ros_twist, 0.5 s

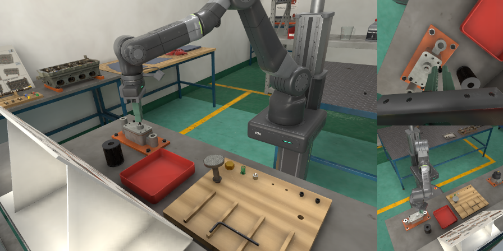R 616 -297 120, 2 -1 -100, 78 62 1, 9. Base. Camera 1056 329 465, -65 -60 -46, -65 76 -7

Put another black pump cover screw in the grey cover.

twist: {linear: {x: -0.002, y: -0.016, z: -0.042}, angular: {x: 0.02, y: 0.06, z: 0.07}}
gripper: {position: 0.000}
cmd_vel: {linear: {x: 0.000, y: 0.000}, angular: {z: 0.000}}
